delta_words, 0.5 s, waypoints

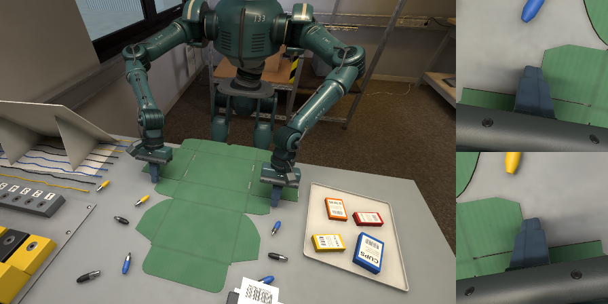R -251 566 479, -9 94 -34, -97 0 24, 0. L 146 566 384, -9 93 -35, -97 -1 23, 0. Base. Camera 581, 0 68 74, 100 0 0

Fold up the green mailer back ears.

R right 11 up 29 near 3 tipaway 0 open 1 L left 11 up 29 away 4 tipaway 0 open 1
